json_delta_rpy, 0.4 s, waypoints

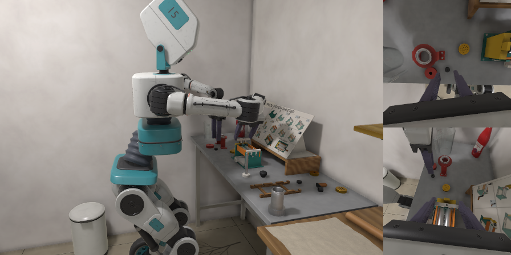R 486 113 123, -5 55 -83, 100 9 0, 74. L 379 273 79, 0 0 -100, 26 -96 0, 43. Base. Camera 0 -1262 536, 15 96 -24, 99 -15 -1

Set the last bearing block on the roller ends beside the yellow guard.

{"right": {"position": {"x": -0.5, "y": 0.1, "z": -6.8}, "rotation": {"roll": 0.0, "pitch": 0.0, "yaw": 0.5}, "grip": 0.50}}
